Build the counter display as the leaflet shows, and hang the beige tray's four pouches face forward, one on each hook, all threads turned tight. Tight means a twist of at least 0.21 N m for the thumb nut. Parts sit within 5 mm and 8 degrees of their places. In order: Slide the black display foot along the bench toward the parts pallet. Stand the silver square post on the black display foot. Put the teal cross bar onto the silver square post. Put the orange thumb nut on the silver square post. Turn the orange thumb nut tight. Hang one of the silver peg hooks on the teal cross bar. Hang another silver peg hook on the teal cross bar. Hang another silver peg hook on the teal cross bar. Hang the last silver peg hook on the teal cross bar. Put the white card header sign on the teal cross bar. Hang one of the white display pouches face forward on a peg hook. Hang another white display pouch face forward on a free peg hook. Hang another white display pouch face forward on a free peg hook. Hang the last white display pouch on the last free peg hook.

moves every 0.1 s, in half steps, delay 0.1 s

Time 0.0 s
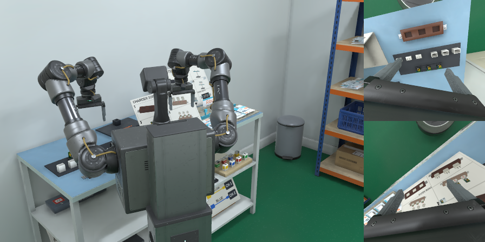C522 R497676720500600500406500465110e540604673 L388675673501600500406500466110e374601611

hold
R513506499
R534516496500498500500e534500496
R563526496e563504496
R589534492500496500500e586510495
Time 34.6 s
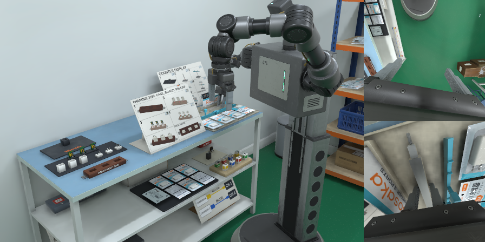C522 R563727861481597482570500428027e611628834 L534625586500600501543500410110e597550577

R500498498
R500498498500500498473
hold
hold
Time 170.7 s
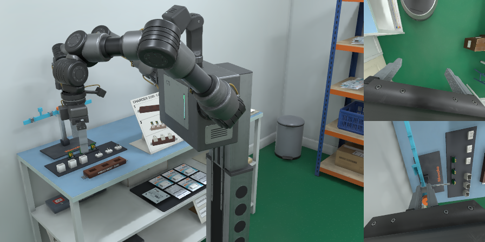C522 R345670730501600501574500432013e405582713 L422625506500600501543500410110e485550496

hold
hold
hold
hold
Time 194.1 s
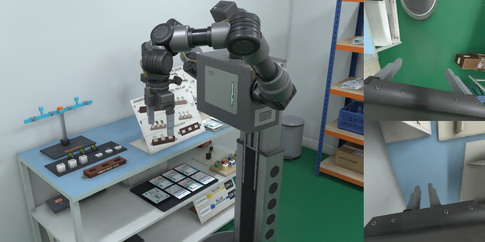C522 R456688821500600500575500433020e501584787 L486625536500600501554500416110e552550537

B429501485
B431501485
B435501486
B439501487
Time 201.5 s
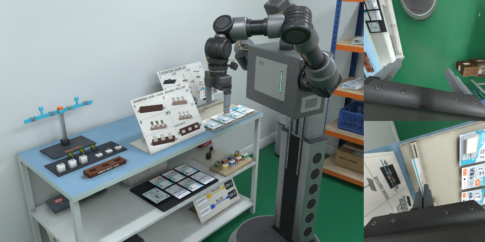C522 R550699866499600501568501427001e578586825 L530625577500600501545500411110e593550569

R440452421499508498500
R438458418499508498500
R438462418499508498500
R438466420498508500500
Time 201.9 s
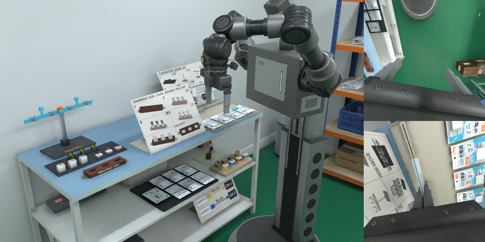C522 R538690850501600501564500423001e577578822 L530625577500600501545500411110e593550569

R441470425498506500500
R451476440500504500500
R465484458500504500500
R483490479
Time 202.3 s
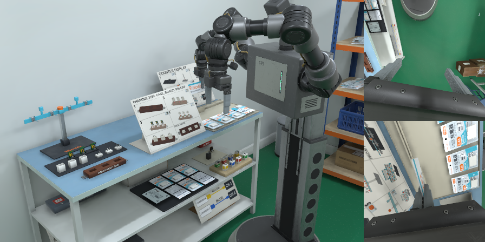C522 R528685837501600501561500421001e573575821 L530625577500600501545500411110e593550569

R494496492498500500500
hold
hold
hold
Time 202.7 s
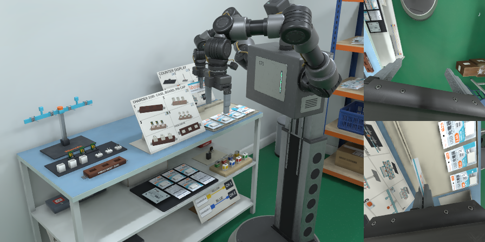C522 R528684836501600500561499421001e573575820 L530625577500600501545500411110e593550569

B502500501
B507500502
B516500504
B525500505
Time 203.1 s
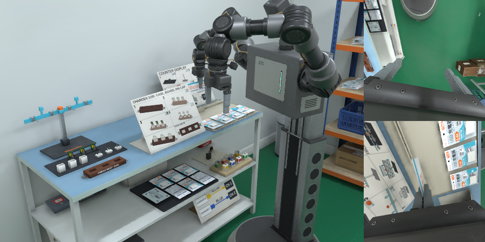C522 R525684835501600500562499421001e569575819 L529624576500600500546500411110e591550567

B534500507
B541500509
B549501511
B555501513
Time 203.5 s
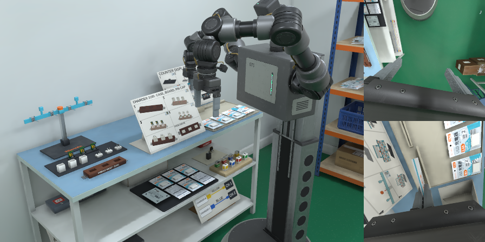C522 R506684824501600500564499423001e551575809 L516625565500600500548500412110e579550559

B560501513
B564501512
B569501514
B570501514
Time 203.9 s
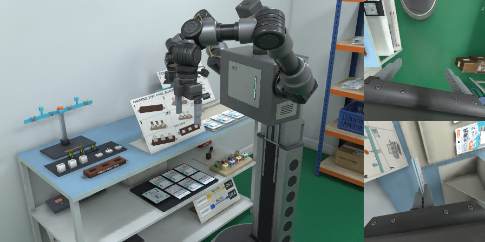C522 R477684806501600500567499425001e523575794 L498625548500600501551500414110e561550544

B572501515
B573501516
B573501516
B571501515
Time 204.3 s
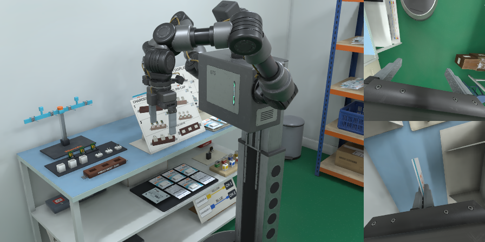C522 R445684785501600500570499429001e491575774 L477625528500600501555500417110e541550527

B569501514
B564501514
B559501513
B554501511
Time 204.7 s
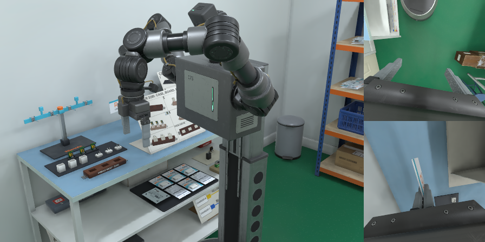C522 R416684764501600501573499432001e464575755 L459625508500600501559500419110e523550510

B547500509
B540500507
B531500507
B523500506
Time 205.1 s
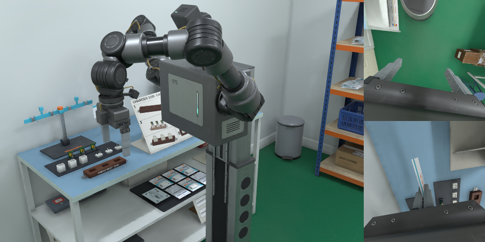C522 R399684750502600501575499433001e447575743 L448625496500600501561500420110e512550499

B514500504
B507500502
hold
hold
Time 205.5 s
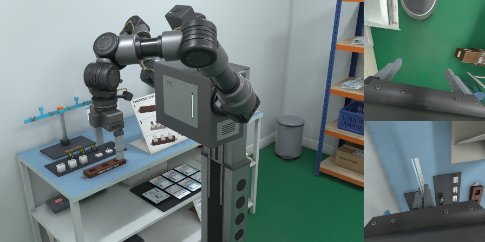C522 R395684747501600501575499434001e443575740 L446625493500600501561500421110e510550497

hold
hold
hold
R486488488
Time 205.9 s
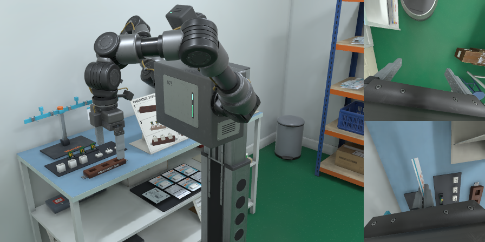C522 R395684747501600501575499434001e443575740 L447625493500600501561500421110e510550497

R471476478
R452464463
R440454454
R432446450
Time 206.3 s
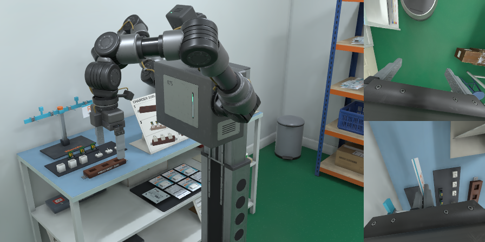C522 R387678741501600501575500434001e438573738 L447625493500600501561500421110e510550497

R430442451
R429442455500502498500
R425440462
R421444471
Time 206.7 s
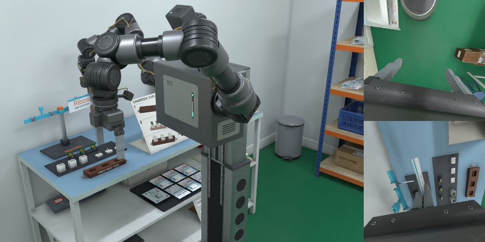C522 R373666732502600501574499433001e429570732 L447625493500600501561500421110e510550497

R413448478500502500500
R408462487
R402470495
R404484502500502500500
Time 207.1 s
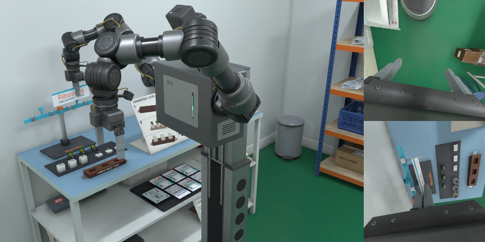C522 R355657728503600501574499432001e414570721 L447625493500600501561500421110e510550497

R407494507
R426500508
R449502507
R474500506
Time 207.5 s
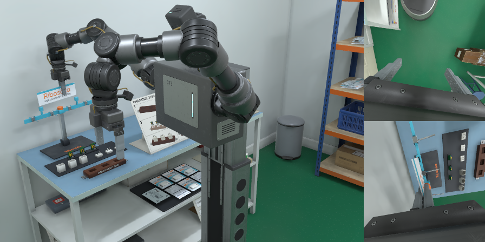C522 R339657729503600501573498432001e399575708 L446625493500600501561500421110e510550497

hold
hold
hold
hold
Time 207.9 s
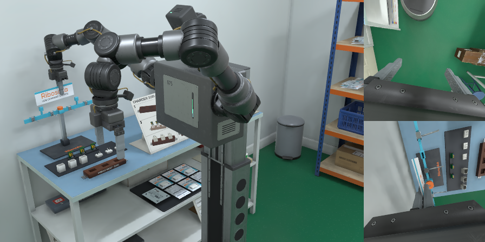C522 R338656729502600501573499432001e398575708 L447625493500600501561500421110e510550497

hold
R502500499
R507500498500500502500
R509502498
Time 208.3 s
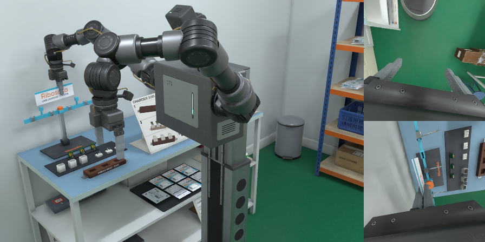C522 R338657729502600501573499432001e399575708 L447625493500600501561500421110e510550497

R511502499500500502500
R509502498
R507502496500500502500
R509504496
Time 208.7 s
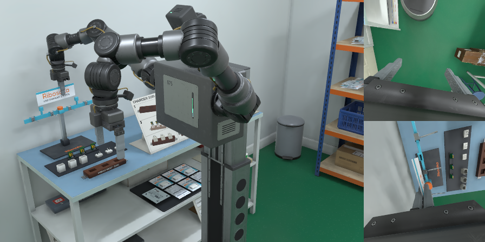C522 R340657729501600501573500432001e401574711 L447625493500600501561500421110e510550497

R511502497500498502500
R509504498
R504506499
R502510500
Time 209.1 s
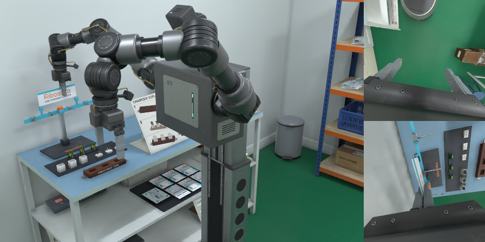C522 R342658728500600500574500432001e403575714 L447625493500600501561500421110e510550497

R500512500
R500512500
R500510500
R500510500
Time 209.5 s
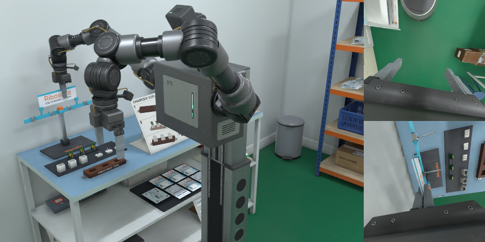C522 R342661728500600500574500432001e403576715 L447625493500600501561500421110e510550497

R500510498
R500512498
R500510500
R502510500
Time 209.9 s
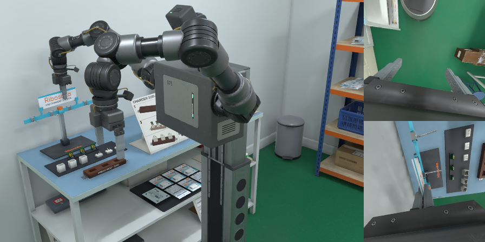C522 R342663728500600500574500432001e403577715 L447625493500600501561500421110e510550497

R502510500
R500500500
hold
hold
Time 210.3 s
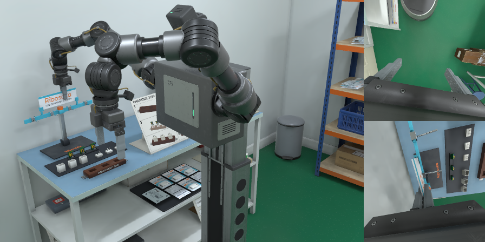C522 R342663728500600500574500432001e403577715 L447625493500600501561501421110e510550497

R500500500
hold
hold
hold
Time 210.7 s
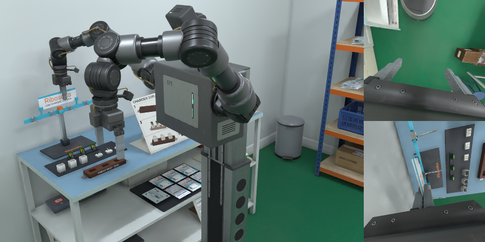C522 R342663728500600500574500432001e403577715 L447625493500600501561500421110e510550497

hold
R500500500500500500517
hold
hold
hold
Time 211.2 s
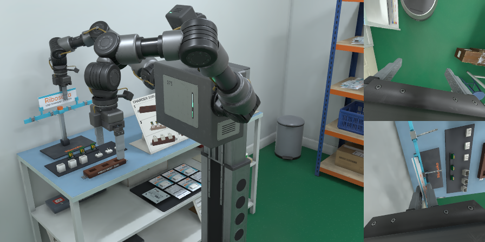C522 R342663728500600500574500432018e403577715 L447625493500600501561500421110e510550497

R500494500
R500476500
R502452500500502500500
R508426502500504502500
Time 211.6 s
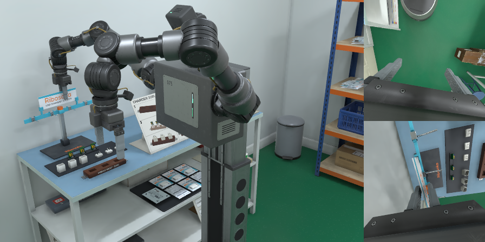C522 R341660728500600500574500432018e403575714 L447625493500600501561500421110e510550497

R518414509500508506509
R536428522499518510500
R553454536498528514531e584476559
R556476545498532516500e596492570
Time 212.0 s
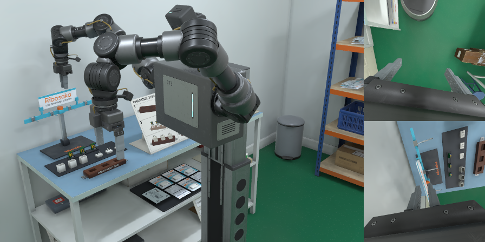C522 R346646731495600500567504426029e414568720 L447625493500600501561501421110e510550497

R552492546496534517540e592506569
R542506544496532517529
R537518542496534517532
R532530543494532517500
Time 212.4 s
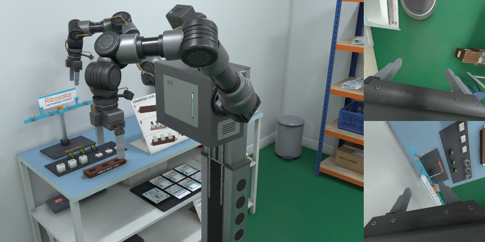C522 R356645741482598500548509413084e432571734 L447625493500600501561500421110e510550497

R528542544492532516508
R522550543492530516500
R517554539492528515500
R513544530493522513500
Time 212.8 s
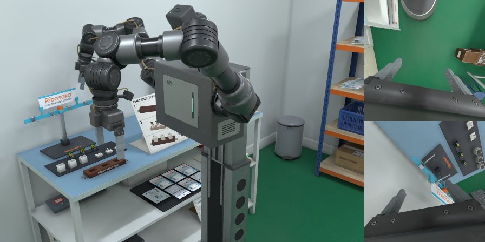C522 R361654750471596499526507404100e443580743 L447625493500600501561501421110e510550497

R509532521496516509500
R506514510
hold
R500498498500500500500
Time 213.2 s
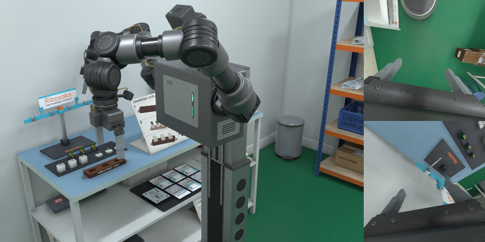C522 R362659753466594500516506402100e447584745 L447625493500600501561500421110e510550497

hold
R500500500
B499500497
B495500489
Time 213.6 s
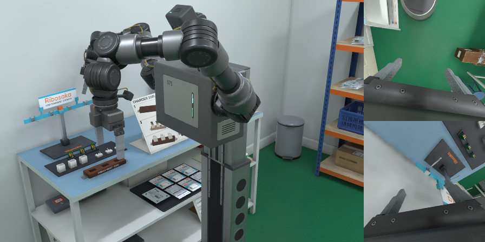C522 R363659754466594500516506401100e447584745 L446625493500600501561500421110e510550497

B490500477
R505500505 B485500465
L502496507 B480501455
B475501445
